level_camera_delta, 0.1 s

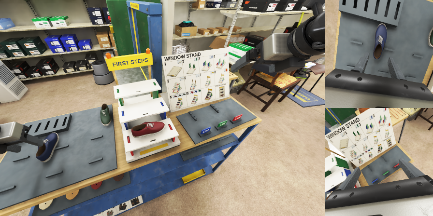R 283 157 343, 0 74 68, 100 1 -1, 110. L -464 371 198, -9 96 26, 94 0 34, 54. Base. Camera 1340, 0 69 72, 100 0 0

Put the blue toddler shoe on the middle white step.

R500500500 L499504501500500500500 B500500500
